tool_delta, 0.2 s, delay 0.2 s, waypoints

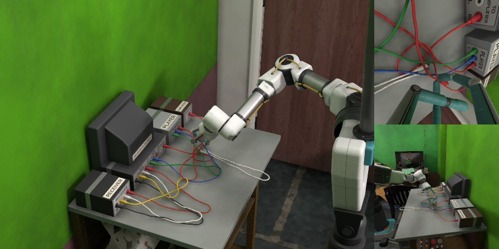R 51 1397 1941, -14 78 61, -17 -63 76, 33, tips 0 53 154, 8 5 200, -5 3 199. Base. Camera 1454, -1 56 83, 100 1 0

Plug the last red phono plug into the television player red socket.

R534500493499533460497i488498496m512500496 B500500500
